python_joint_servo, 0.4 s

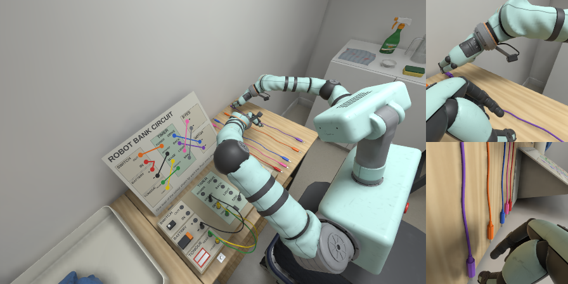R joints 87 67 -59 80 118 -43 -73, 738 -216 877, 74 0 -68, 0 100 0, 12, tips 13 22 104, 13 56 105, 5 37 62. L joints 140 35 -120 90 10 22 161, 531 -140 916, -48 -55 -68, -81 58 10, 11, tips 13 -23 104, 13 -56 106, 5 -37 62. Torso joints 104. Base. Camera 221 446 1568, 48 -43 -77, -74 -67 -9
right.servo_j([1.514, 1.169, -1.034, 1.392, 2.065, -0.758, -1.274])
right.gripper.move(0.012)
right.move_thumb(0.013, 0.022, 0.104)
right.move_index(0.013, 0.056, 0.105)
right.move_middle(0.005, 0.037, 0.062)
left.servo_j([2.439, 0.618, -2.096, 1.566, 0.171, 0.379, 2.819])
left.gripper.move(0.011)
left.move_thumb(0.013, -0.023, 0.104)
left.move_index(0.013, -0.056, 0.106)
left.move_middle(0.005, -0.037, 0.062)
torso.move(0.104)
base.move(0.000, 0.000, 0.000)

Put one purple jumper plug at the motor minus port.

right.servo_j([1.511, 1.132, -1.063, 1.355, 1.992, -0.706, -1.234])
right.move_middle(0.005, 0.038, 0.061)
left.gripper.move(0.012)
left.move_middle(0.005, -0.037, 0.061)
